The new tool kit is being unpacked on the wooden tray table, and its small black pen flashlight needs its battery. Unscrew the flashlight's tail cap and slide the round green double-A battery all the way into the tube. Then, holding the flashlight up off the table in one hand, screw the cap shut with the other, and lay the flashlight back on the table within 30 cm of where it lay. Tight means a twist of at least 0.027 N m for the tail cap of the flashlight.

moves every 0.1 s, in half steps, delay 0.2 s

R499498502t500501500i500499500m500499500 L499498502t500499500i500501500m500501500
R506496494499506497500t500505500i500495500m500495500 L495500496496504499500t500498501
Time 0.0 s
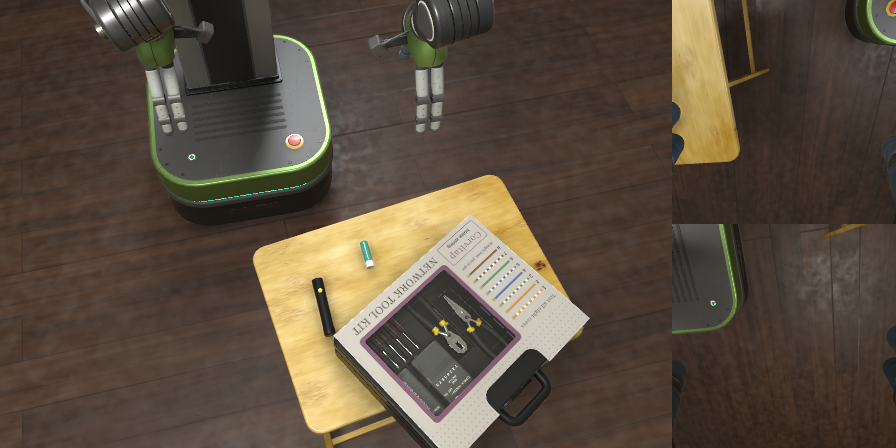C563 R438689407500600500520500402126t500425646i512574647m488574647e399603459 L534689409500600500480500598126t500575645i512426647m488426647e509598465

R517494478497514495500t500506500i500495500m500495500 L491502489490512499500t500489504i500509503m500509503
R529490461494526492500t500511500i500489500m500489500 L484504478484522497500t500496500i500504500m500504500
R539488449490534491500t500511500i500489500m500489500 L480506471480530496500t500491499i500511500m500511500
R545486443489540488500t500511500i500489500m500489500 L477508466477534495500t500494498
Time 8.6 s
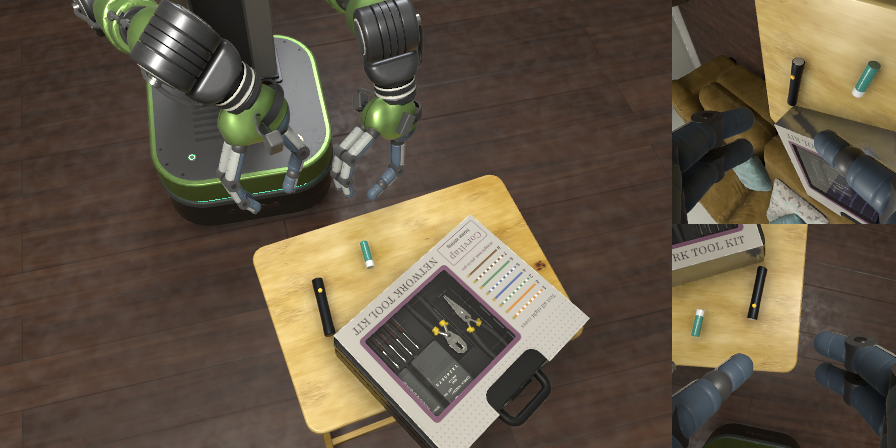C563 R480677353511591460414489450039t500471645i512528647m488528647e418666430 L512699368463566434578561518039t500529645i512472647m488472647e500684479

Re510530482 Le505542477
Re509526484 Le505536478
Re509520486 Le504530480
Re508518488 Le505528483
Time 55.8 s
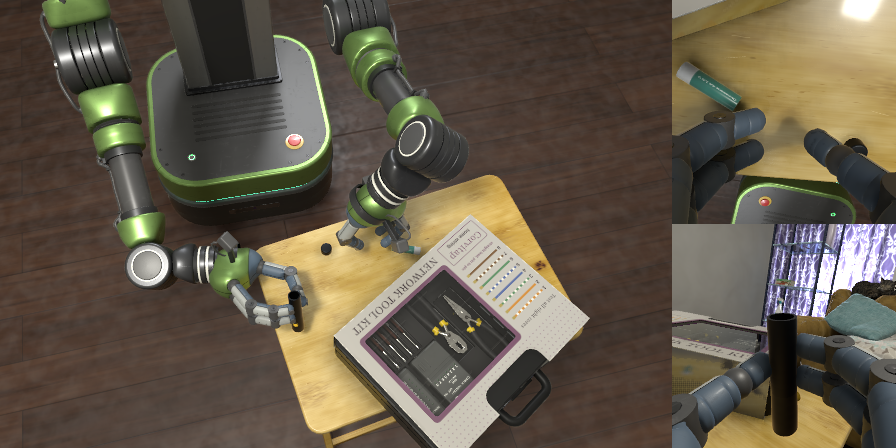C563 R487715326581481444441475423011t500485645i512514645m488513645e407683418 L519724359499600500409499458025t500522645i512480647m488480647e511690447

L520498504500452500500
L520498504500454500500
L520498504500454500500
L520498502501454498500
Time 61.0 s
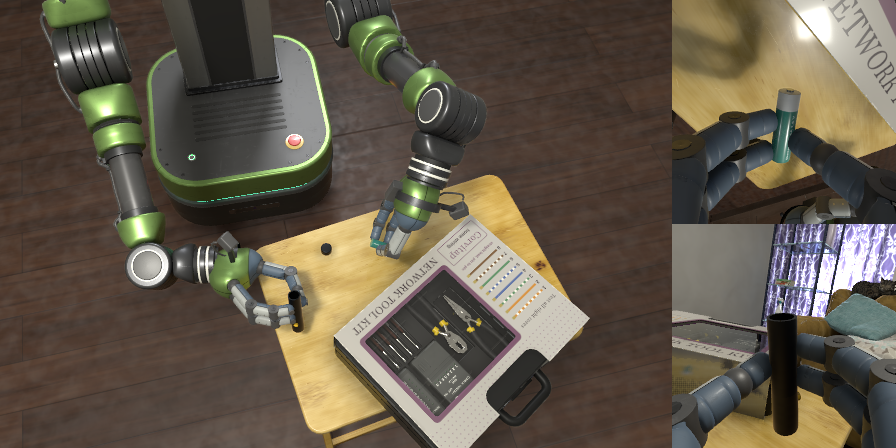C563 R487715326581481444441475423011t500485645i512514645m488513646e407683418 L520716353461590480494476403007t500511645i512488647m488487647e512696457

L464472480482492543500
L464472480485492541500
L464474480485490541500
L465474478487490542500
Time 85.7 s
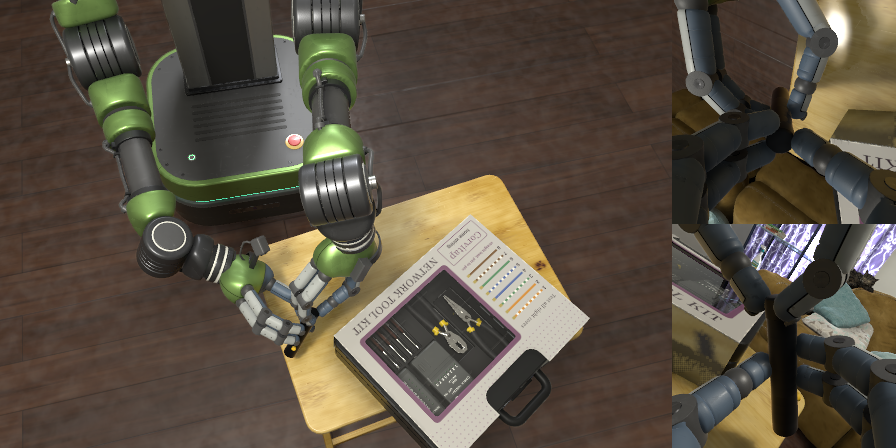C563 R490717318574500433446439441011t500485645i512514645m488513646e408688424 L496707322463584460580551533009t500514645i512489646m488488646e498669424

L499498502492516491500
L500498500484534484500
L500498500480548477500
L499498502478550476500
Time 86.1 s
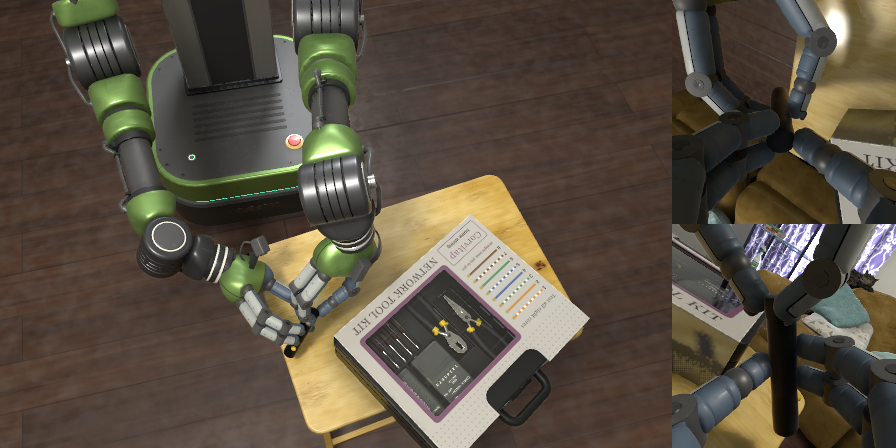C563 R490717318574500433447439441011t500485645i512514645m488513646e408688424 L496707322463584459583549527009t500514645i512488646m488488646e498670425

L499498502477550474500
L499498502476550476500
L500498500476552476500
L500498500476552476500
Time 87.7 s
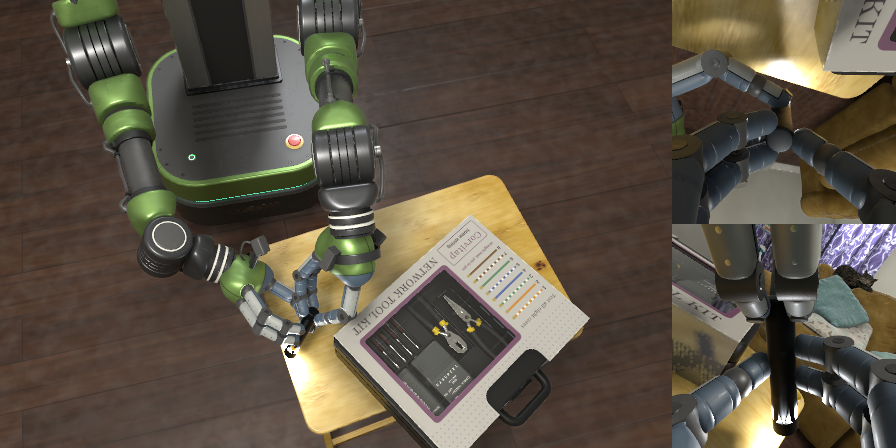C563 R490717318574499433446439442011t500484645i512514645m488512645e408688425 L496707322463584459569496428008t500513645i512487646m488489646e498686440

hold
Lt500494498i500506498m500505498
Lt500499500i500501500m500501500
Lt500501500i500499500m500499500
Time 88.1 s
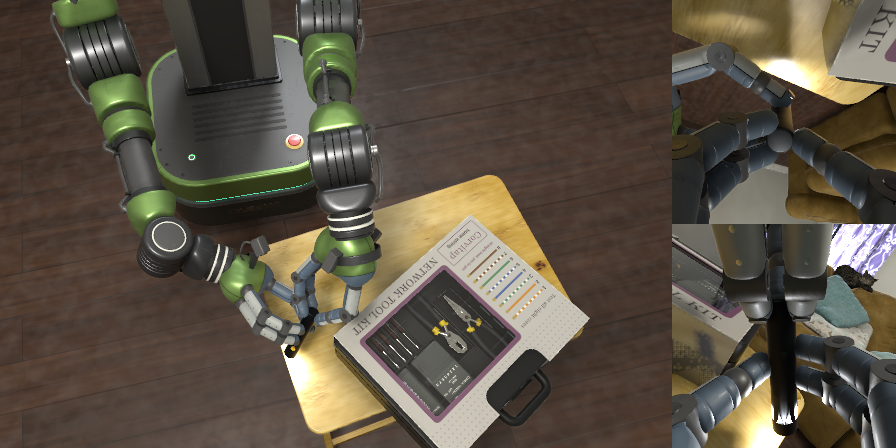C563 R490717318574499433446439442011t500484645i512514645m488512645e408688425 L496707322463583459572498431008t500513645i512487646m488489646e498686440

Lt500502500i500498500m500497500
Lt500503500i500497500m500496500
Lt500506500i500494500m500492500
Lt500507500i500491500m500489501
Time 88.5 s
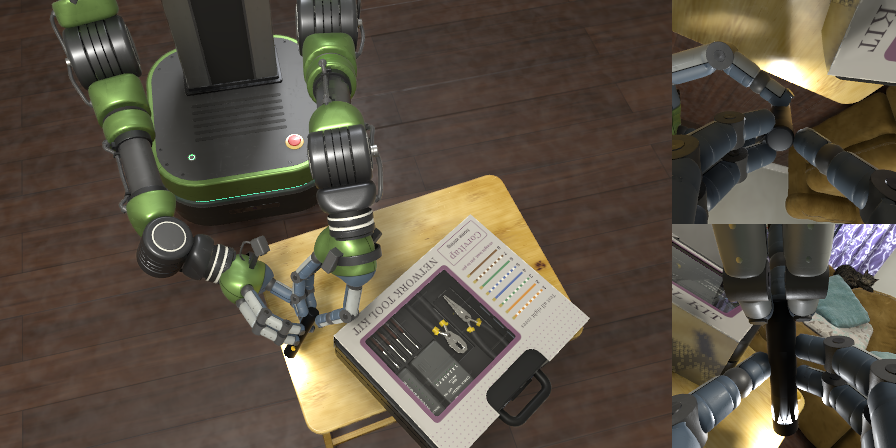C563 R490717318574500433446439441011t500485645i512514645m488513645e408688425 L496707322463583459572498431013t500516645i512485646m488487646e498686440

Lt500506500i500493500m500491501
Li500496500m500495500
Lt500502500i500499500m500499500
L505492506
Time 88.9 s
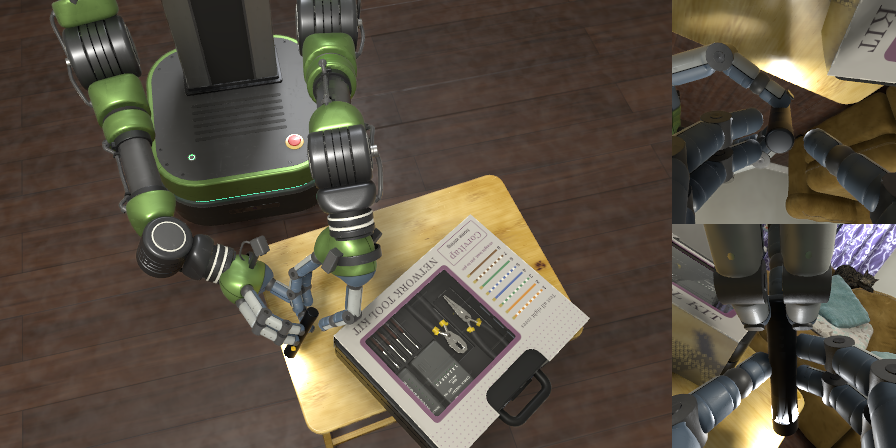C563 R490717318574500433446439441011t500485645i512514645m488513645e408688424 L496707322463583459572498431029t500523645i512477646m488477646e498686440

L515476513499502502500
R501498504502502501500 L535460522498504506500
R501498509510508501500 L561454526498506514500
R506500514518514502500 L581454528495508522500
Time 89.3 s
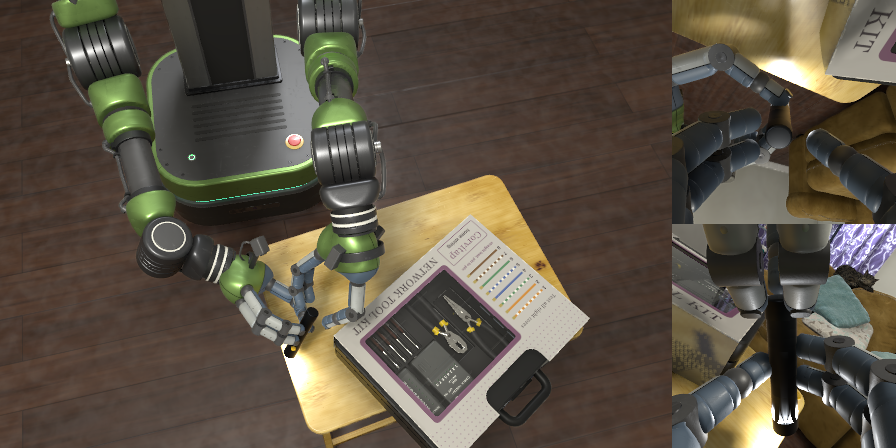C563 R490717318574500433446439441011t500485645i512514645m488513645e408688425 L499704323462583459571498430030t500524645i512477646m488477646e500686440

R509500518527520500500 L596456528496510526500
R510502520533524502500 L602456528495512530500
R510500522535526501500 L603458526493512529500
R510502522537526501500 L597462526493512527500
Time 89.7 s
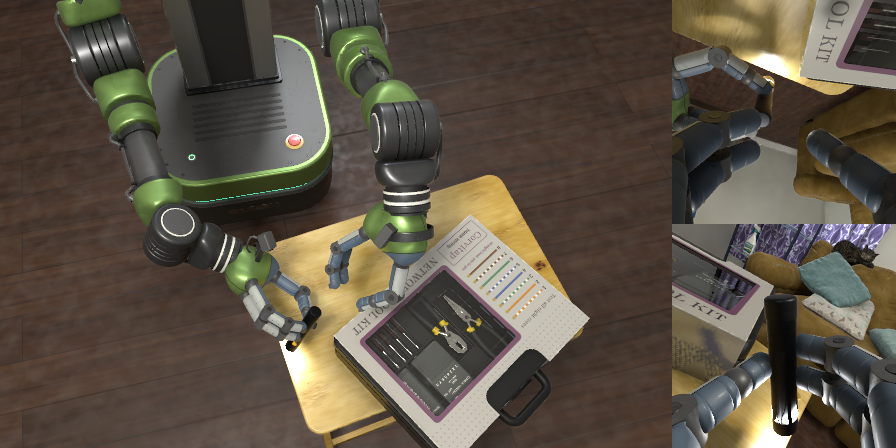C563 R491718321566511426441447439011t500485645i512514645m488513645e408692430 L514696328448576460567507426030t500524645i512477646m488477646e510685441

R508500521537526501500 L583466522495510523500
R510500522537526501500 L564472518497508518500
R508500521537526501500 L536482511
R510500522537526501500 L515490505498502506500
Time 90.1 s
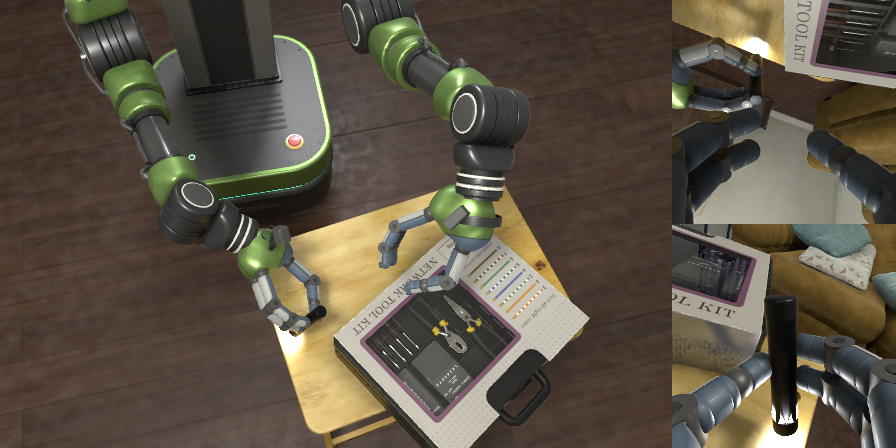C563 R493719324554529421432461439011t500485645i512514645m488513645e410694434 L529691332435566461561514422030t500524645i512477646m488477646e521682441

R509502519539526502500
R510500520539526502500
R509500519539526502500
R510502520537526501500
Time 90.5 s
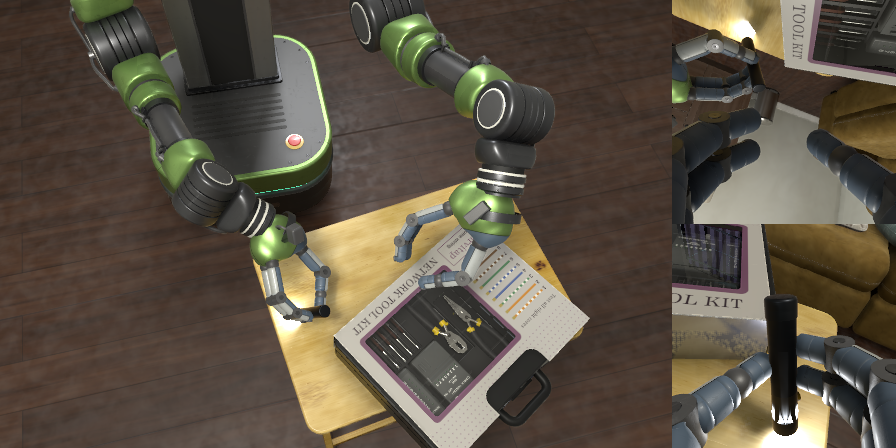C563 R494720327541548422423474443011t500485645i512514645m488513645e413693435 L531690332433563461560515421030t500524645i512477646m488477646e523681441

R509502519537526503500
R509502519537526503500
R510500520539526502500
R509502519539526502500
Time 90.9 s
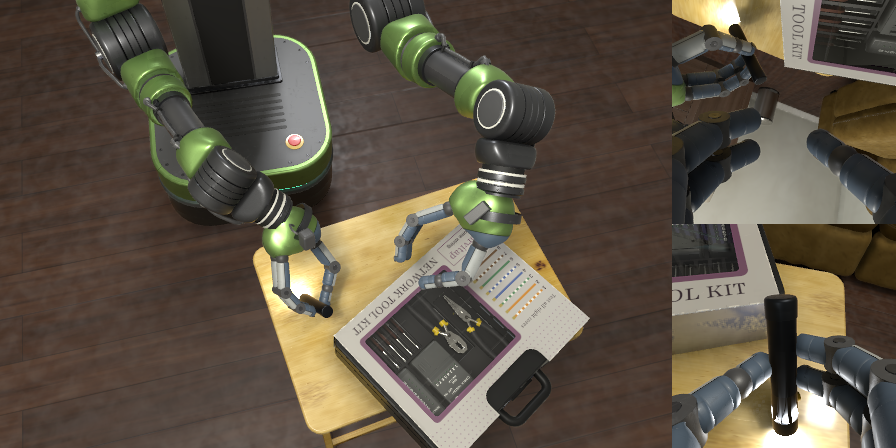C563 R496721331529565430414484451011t500485645i512514645m488513645e417691433 L531690332433563461560515421030t500524645i512477646m488477646e523681441

R509500518539526502500
R509502518537526501500
R509502518537528501500
R509502518537526503500
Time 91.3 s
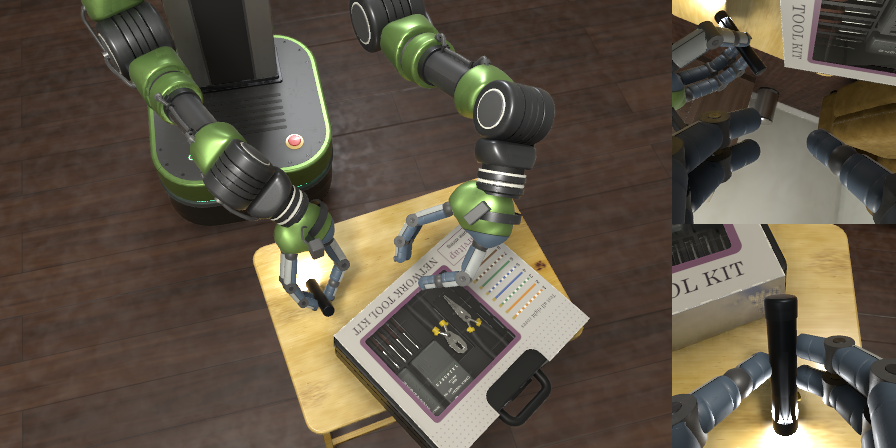C563 R498722334518581443408494462011t500485645i512514645m488513645e422686429 L531690332433564461560515421030t500524645i512477646m488477646e523681441

R509502518539526504500
R509502518539526502500
R509502518537526501500
R507502517537526501500
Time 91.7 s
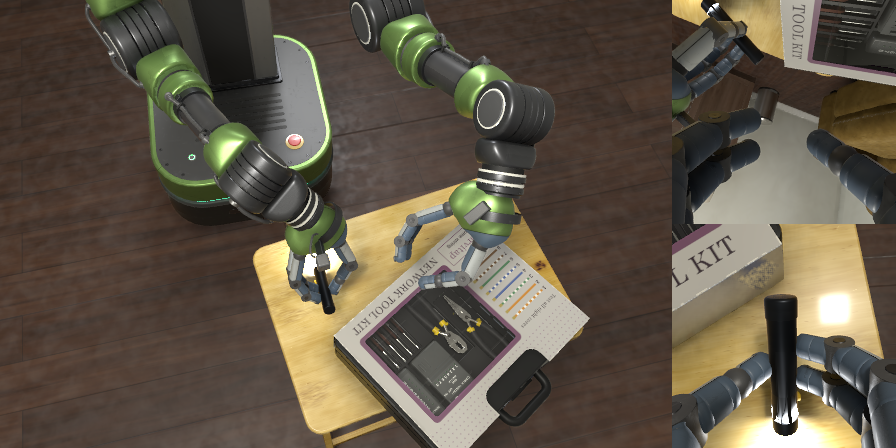C563 R499723337508592461403499477011t500485645i512514645m488513645e426680424 L531690332433564461560515421030t500524645i512477646m488477646e523681441

R507502517537526501500
R507502517537526501500
R507504517537526501500
R507514517535524503500
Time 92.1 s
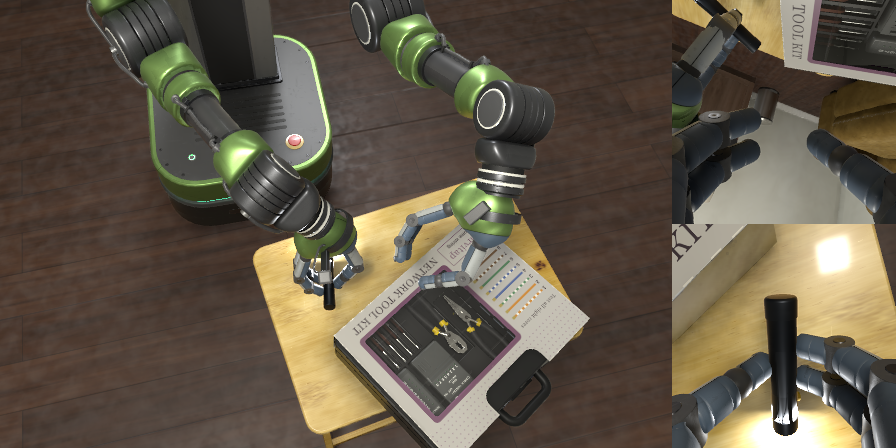C563 R501724340503598482400502493011t500485645i512514645m488513645e430672419 L531690332433564461560515421030t500524645i512477646m488477646e523681441

R505532512525518501500
R501544509515510500500
R498538506506504500500t500529484i500480492
R497522503
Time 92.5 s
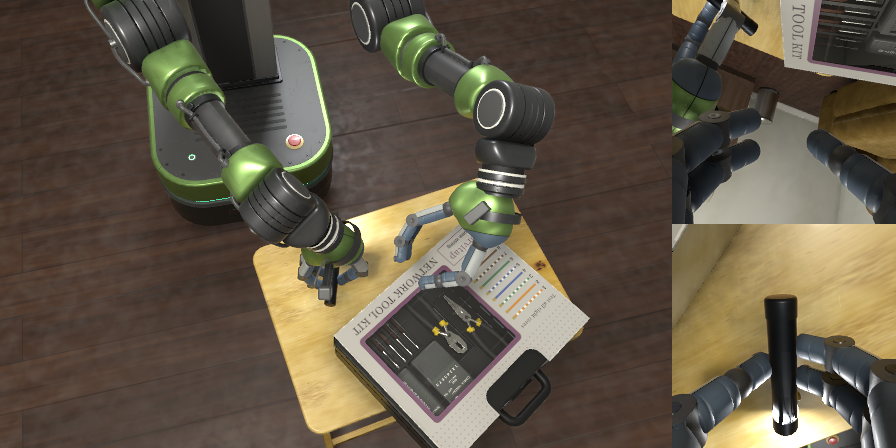C563 R502730343501600499400501505011t500485645i512514645m488513645e434663414 L531690332433564461560515421030t500524645i512477646m488477646e523681441

hold
hold
hold
hold
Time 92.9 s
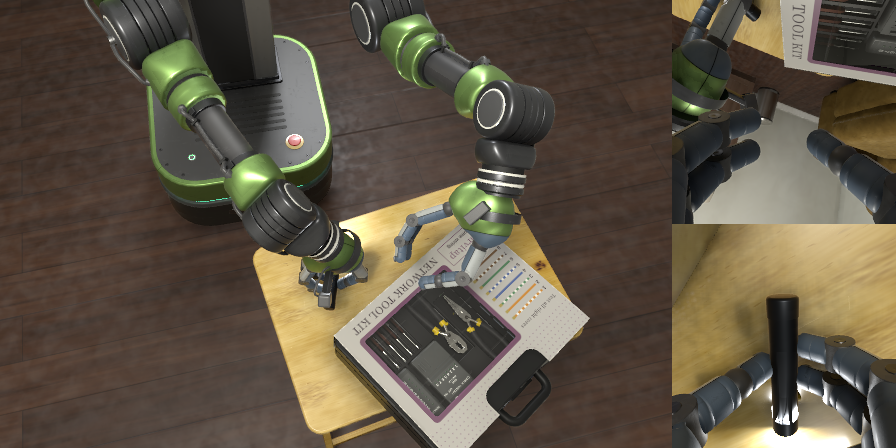C563 R502733343500600500400500505011t500486644i512515646m488513646e434661413 L531690332433564461560515421030t500524645i512477646m488477646e523681441

hold
L497498501
R495498503 L496498501
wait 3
Rt500525487i500481492m500480490
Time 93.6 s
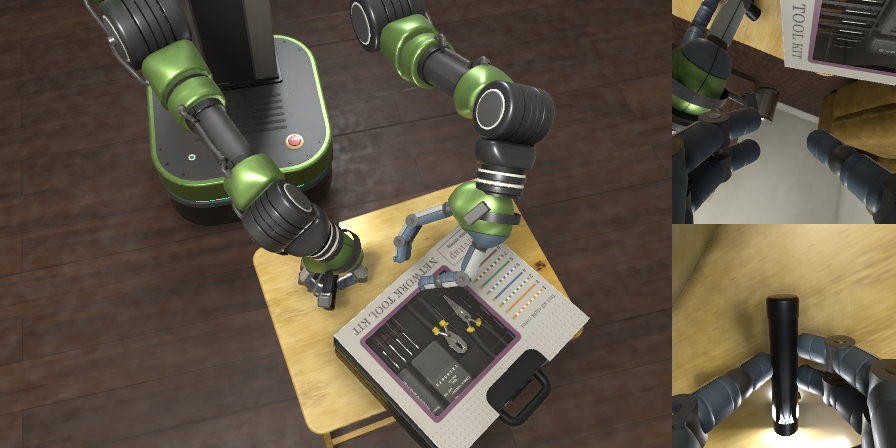C563 R502733343500600500400501505011t500486644i512515646m488513646e434661413 L531690332433564461560515421030t500524645i512477646m488477646e523681441

Rt500511496i500492497m500491497
Rt500499500i500501500m500501500
Rt500498500i500502500m500502500
Rt500497500i500503500m500503500
Rt500497500i500503500m500503500
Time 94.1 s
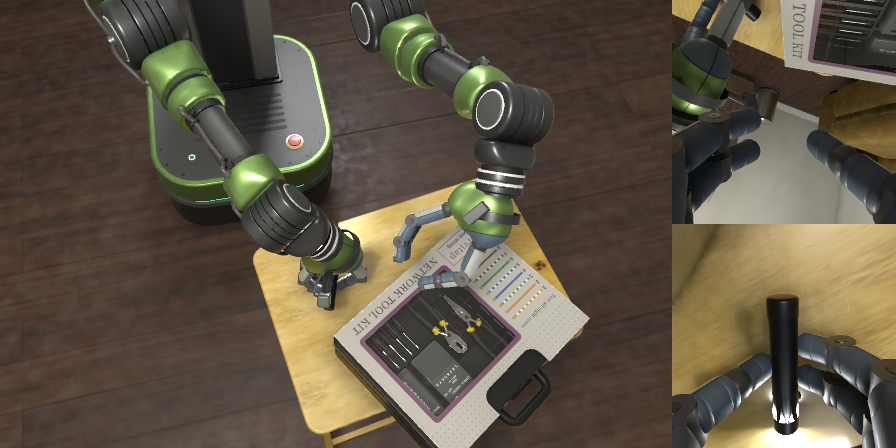C563 R502733343500600500400500505016t500483645i512517646m488515646e434661413 L530690332433564461560515421030t500524645i512477646m488477646e523681441

Rt500494500i500505500m500506500
hold
hold
Rm500503500
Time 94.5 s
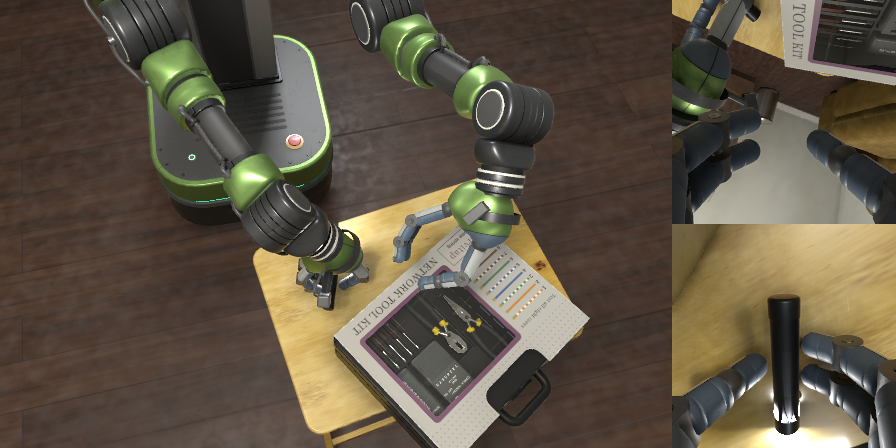C563 R502733343500600500400500505025t500478645i512521646m488520646e434661413 L531690332433564461560515421030t500524645i512477646m488477646e523681441

R497496503t500497500i500503500m500504500
R497478503
R497456503t500497500i500503500m500503500
R497432503t500496500i500504500m500504500
R497416503
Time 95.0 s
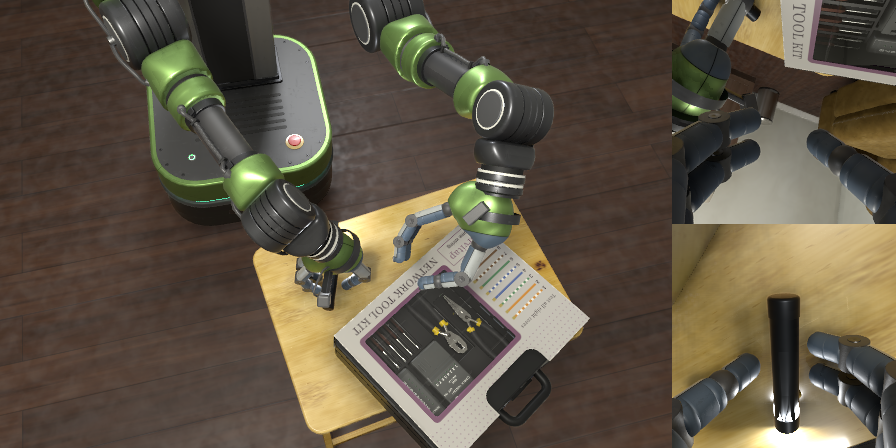C563 R502731343500600500400500505033t500475645i512525646m488525646e434662414 L531690332433564461560515421030t500524645i512477646m488477646e523681441

R497414503t500495500i500505500m500505500
R497422503
R497446503m500502500
R497470501
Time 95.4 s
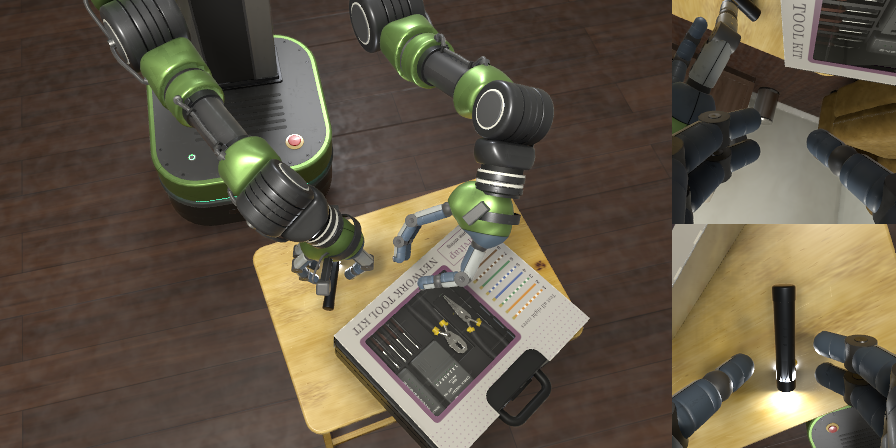C563 R502718343501600500400501505042t500470645i512529646m488529646e433664415 L530690332433563461560515421030t500524645i512477646m488477646e523681441

R497488501
hold
hold
hold
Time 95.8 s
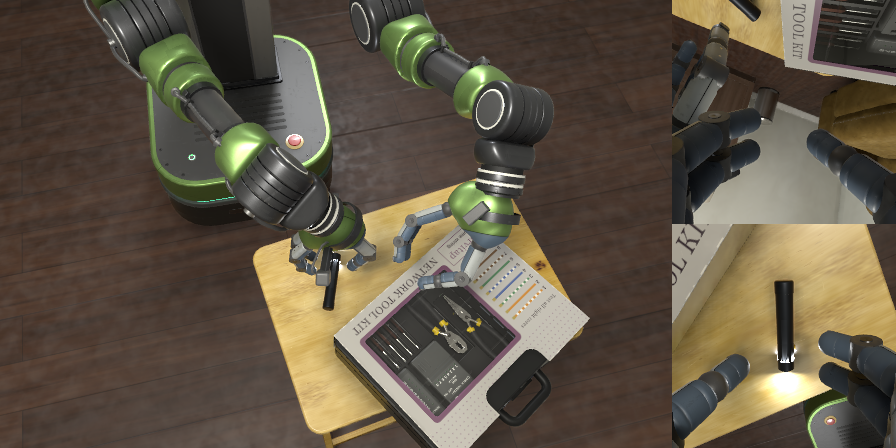C563 R502713343500600500400500505045t500468645i512531646m488530646e433663414 L531690332433564461560515421030t500524645i512477646m488477646e523681441

hold
hold
R499500502
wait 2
R497498501
hold
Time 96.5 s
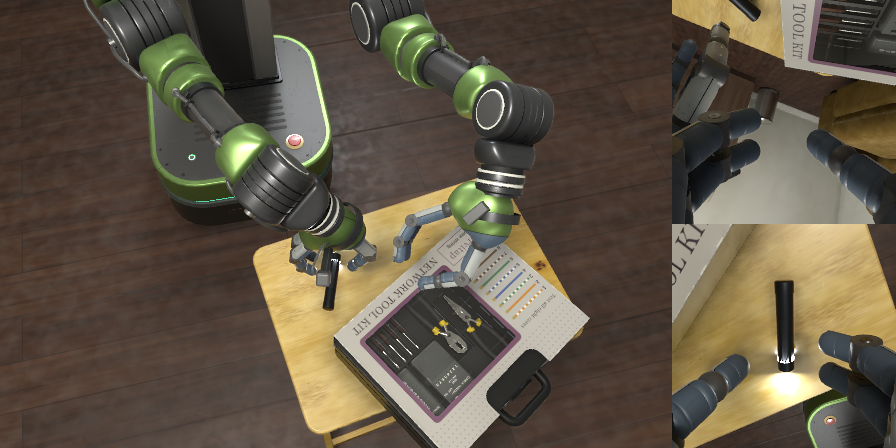C563 R502713343500600500400500505045t500468645i512531646m488530646e433663414 L531690332433564461560515421030t500524645i512477646m488477646e523681441

hold
hold
hold
hold
